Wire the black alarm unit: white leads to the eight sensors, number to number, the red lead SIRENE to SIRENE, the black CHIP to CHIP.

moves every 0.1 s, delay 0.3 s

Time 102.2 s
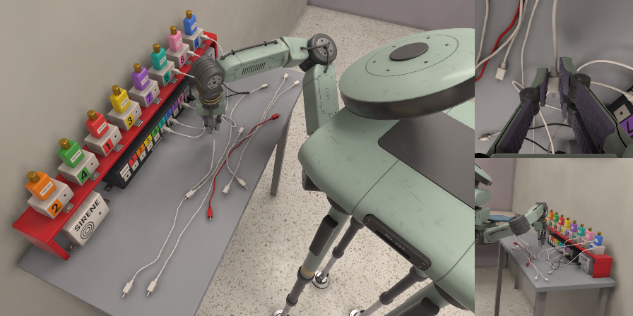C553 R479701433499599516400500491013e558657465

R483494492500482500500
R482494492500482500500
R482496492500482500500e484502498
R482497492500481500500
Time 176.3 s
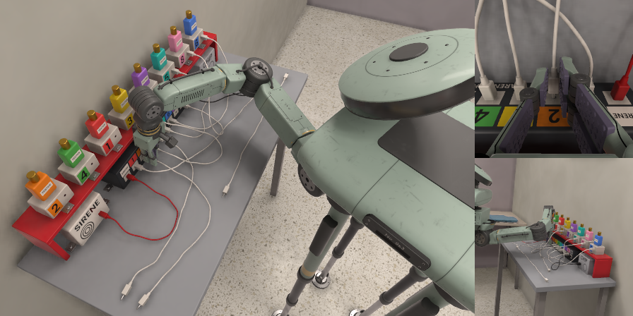C553 R433710408485599506460500408013e513672457

R494500503
R493500504
R492500504
R491500505
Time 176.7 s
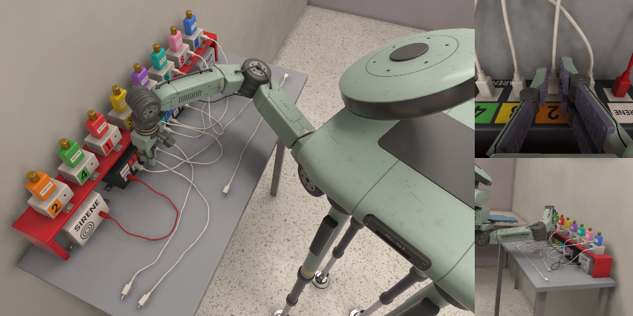C553 R432710409486599506460500408013e511673456

R490500505
hold
hold
R496500502
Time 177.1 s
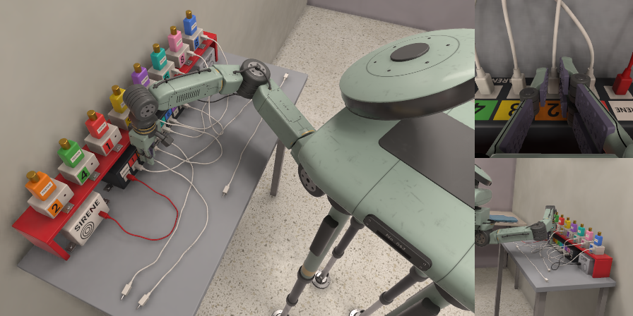C553 R430710409487599505460500408013e510673455

R499500501501501503512
R500500501
hold
hold
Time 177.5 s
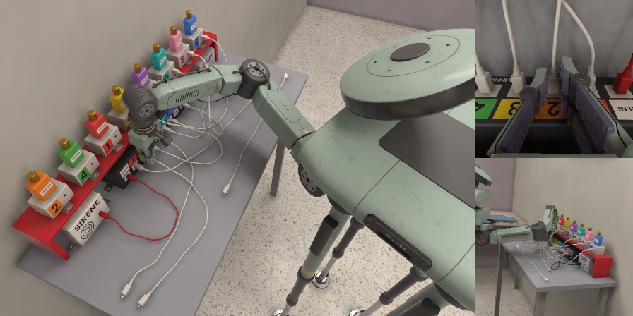C553 R430710409487599506460500408013e510673455

R501499499
R504491498
R510482497500501500500
R521477495500507500500e511484502
